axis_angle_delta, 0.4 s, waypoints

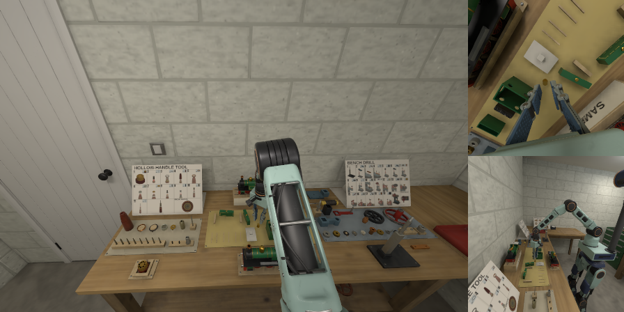R 584 -18 65, 0 0 -100, 60 80 0, 25. Base. Camera 11 132 761, 88 -3 -48, -3 -100 0

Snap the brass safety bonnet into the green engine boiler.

position: -0.1 -0.3 -4.0; rotation: 0.66 -0.58 0.47 0.5
base: 0.0 0.0 0.0
